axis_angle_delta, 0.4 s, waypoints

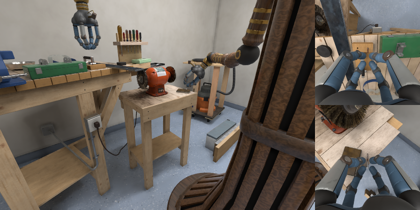R 637 -420 804, 48 42 -77, 6 -89 -45, 23, tips 0 -21 179, 21 0 179, 0 21 179, -21 0 179. L 816 280 1113, 0 0 -100, -81 59 0, 20, tips 0 20 179, 20 0 178, 0 -20 179, -20 0 179. Base. Camera -150 569 1123, 71 -59 -39, -64 -77 -1

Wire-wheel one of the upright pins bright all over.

right position: 0.8 0.7 -1.2; gripper: 2.3; thumb: 0.0 0.0 0.0; index: 0.0 0.1 0.0; middle: 0.0 0.0 0.0; ring: 0.0 0.0 0.0
left position: 0.0 0.1 0.0; rotation: -0.10 0.56 -0.82 0.8; gripper: 2.0; thumb: 0.0 0.0 0.0; index: -0.1 0.0 0.0; middle: 0.0 0.1 -0.1; ring: -0.1 0.0 0.0
base: 0.0 0.0 0.0
